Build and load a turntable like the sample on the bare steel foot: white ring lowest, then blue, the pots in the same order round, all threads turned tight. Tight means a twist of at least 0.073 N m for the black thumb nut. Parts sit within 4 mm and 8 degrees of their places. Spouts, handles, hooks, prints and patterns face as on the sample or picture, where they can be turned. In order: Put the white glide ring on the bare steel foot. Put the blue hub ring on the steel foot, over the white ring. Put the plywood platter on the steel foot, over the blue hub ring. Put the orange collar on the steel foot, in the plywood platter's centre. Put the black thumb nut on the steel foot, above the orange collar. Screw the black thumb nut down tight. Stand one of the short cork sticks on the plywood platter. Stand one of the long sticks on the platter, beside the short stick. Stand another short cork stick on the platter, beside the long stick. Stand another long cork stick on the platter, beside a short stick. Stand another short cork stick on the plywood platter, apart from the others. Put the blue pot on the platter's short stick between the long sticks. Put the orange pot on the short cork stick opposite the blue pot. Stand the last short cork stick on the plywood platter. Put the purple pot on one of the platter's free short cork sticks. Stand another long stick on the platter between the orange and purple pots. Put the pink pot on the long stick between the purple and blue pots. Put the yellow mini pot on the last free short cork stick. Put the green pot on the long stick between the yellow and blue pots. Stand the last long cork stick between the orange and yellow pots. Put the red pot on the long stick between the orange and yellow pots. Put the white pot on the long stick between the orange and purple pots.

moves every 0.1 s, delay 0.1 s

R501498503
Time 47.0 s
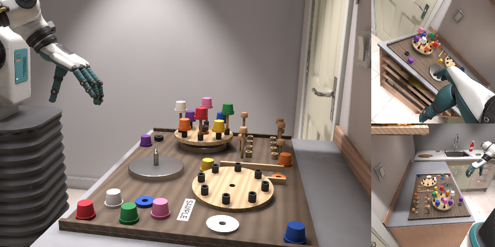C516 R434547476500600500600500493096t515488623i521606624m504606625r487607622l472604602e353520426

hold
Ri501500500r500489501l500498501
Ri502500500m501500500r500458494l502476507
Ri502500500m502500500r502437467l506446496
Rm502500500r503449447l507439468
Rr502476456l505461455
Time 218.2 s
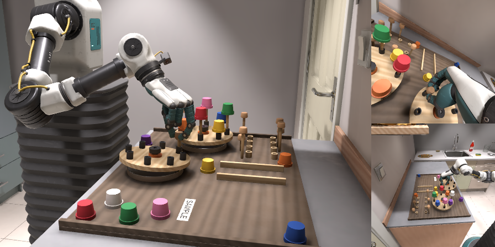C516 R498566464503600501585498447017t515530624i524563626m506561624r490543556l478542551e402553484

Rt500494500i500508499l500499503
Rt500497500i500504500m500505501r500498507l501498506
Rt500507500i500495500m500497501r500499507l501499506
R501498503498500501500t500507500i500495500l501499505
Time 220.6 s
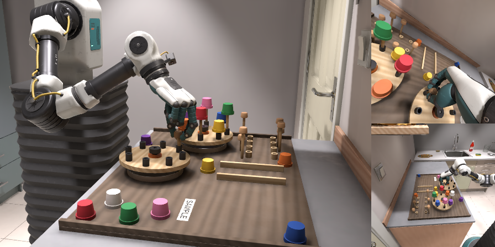C516 R499566464494600496585502448012t515532624i524556625m506563625r490542557l478541552e413559492

R502502503t500512497i499494498m500493498l500501499
R500500502499500501500r500501499
R499501501t501514496m500493497
R499502501t501516495i498494498m500492497
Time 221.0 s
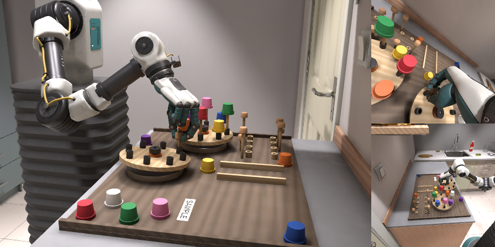C516 R499567465491599494585504447012t515532625i524555625m506562625r490543556l478542551e417561495

Rt501517494i498493497m499491496
R500502501
hold
hold
R499507501
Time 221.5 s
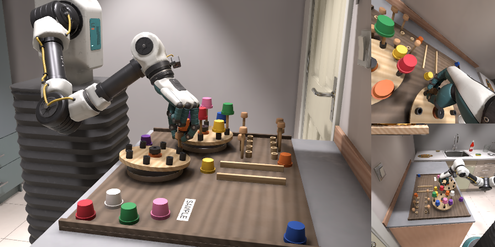C516 R499567465491599493585504447011t515532624i524555625m505562625r490543556l478542551e417561495

R498512501
R498514500
R500510500t500510497
R499504501t499506498i499497499
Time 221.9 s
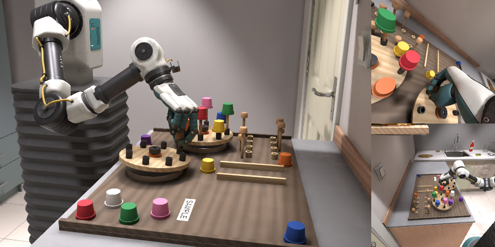C516 R499571464491599494585504447000t516541622i523551623m505557622r490543556l478542551e415562496

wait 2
Rt499507498
hold
Rm500496500
R499501501i500496499
R499496501
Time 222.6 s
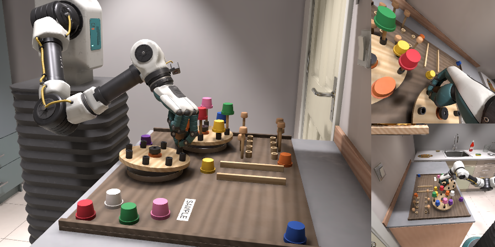C516 R499571464492599493585504447000t515541622i523550624m505557623r490543556l478542551e415562496

R500491501m500495499
R499488500502500498500t499509497m500494498
R498488500503500495500t498504499i499498500m501496499
R496491499504500494500t498500500i500500501m501498499
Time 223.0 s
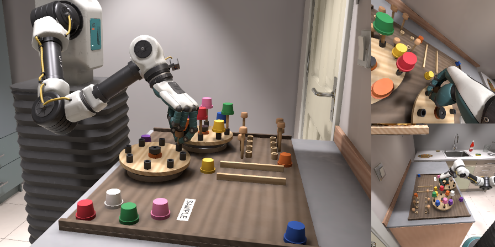C516 R499568464495600496585502447000t515540623i523550624m506556623r490543556l478542551e412559492

R496493500504500494500m500499500
R498495501t500501500i500500499
R499496502501500499500t500501499i500501499m499501500
R500496502t500499499i500503499m499503499
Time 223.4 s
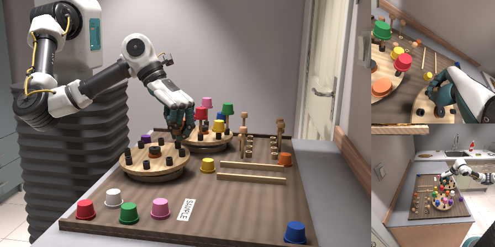C516 R498567464500600500585500447000t515538623i523550624m506557624r490543556l478542551e406555487

Rt500496499i501505500m500505499
Rt500486501i501517502m500513501r500500503l501498502
Rt500485502i501516502m501514502r500499504l500499502
Rt500490501i500513501r500498507l501498506
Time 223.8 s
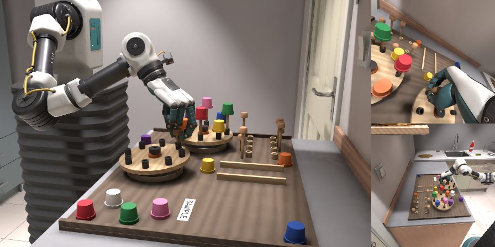C516 R498566464500600500585500448025t515527624i524564625m506569625r490542558l478540553e406555486

Rm501504501r500499504l500499504
R500499501m500498500r500500504
Ri500501500m500497500r500500502l500500502
R500497498504500500500r500500502
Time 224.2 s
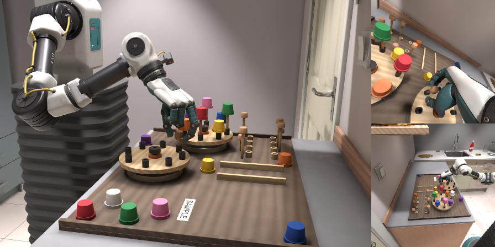C516 R498566464500600500585500447032t515524624i524569625m506571625r490541564l478539557e406555486

R500495495508500499500r500500502
R500495494509500499500l501500502
R500496495509500500500t500503500i500496500m500495500r500499501
R501495497507500500500r500499501
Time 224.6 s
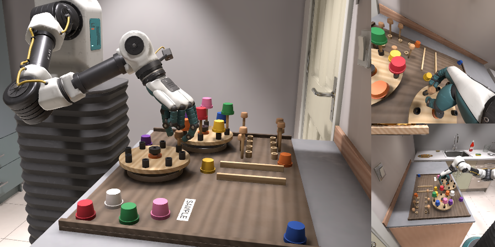C516 R498565461500599513585506448030t515524624i524569625m506570625r490541566l479539559e403547480

R501496498504500499500t500503500i500495500m500495500
Rt500503501i500495500m500495500
R499498501500500500500i500495500m500495500
Rt500503500i500495500m500495500
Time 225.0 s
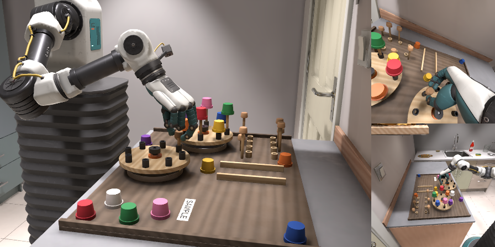C516 R498565461501599516585508448020t515528625i524563625m506563625r490540566l479539560e402545479

Rt500505500i500495500m500495500
Rt500505500i500495500m500495500
Rt500500499i499500500m500495500
Rt500499500m500495500
